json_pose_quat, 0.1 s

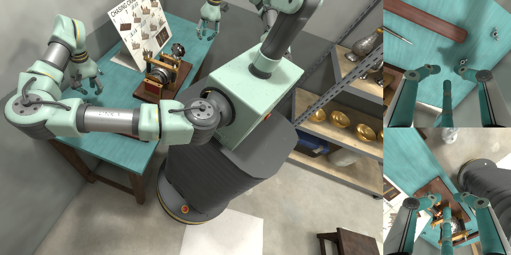R 403 -250 1029, 0 0 -100, -76 65 0, 28, tips 0 -22 147, 19 11 147, -19 11 147. L 495 305 921, 0 0 -100, 14 99 0, 31, tips 0 24 147, 20 -12 147, -20 -11 147. Base. Camera -83 478 1522, 27 -50 -83, -71 -68 18
{"right": {"position": [0.403, -0.250, 1.029], "rotation": [0.001, -0.421, 0.907, -0.002], "gripper": 0.028, "thumb": [0.000, -0.022, 0.147], "index": [0.019, 0.011, 0.147], "middle": [-0.019, 0.011, 0.147]}, "left": {"position": [0.495, 0.305, 0.921], "rotation": [0.002, -0.073, -0.997, 0.001], "gripper": 0.031, "thumb": [0.000, 0.024, 0.147], "index": [0.020, -0.012, 0.147], "middle": [-0.020, -0.011, 0.147]}, "base": [0.000, 0.000, 0.000]}

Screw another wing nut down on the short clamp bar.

{"right": {"position": [0.403, -0.249, 1.030], "thumb": [0.000, -0.021, 0.146], "index": [0.018, 0.010, 0.146]}, "left": {"position": [0.505, 0.311, 0.909], "rotation": [0.001, 0.019, -1.000, 0.000], "gripper": 0.032, "thumb": [0.000, 0.023, 0.147], "index": [0.020, -0.011, 0.146], "middle": [-0.020, -0.012, 0.147]}}
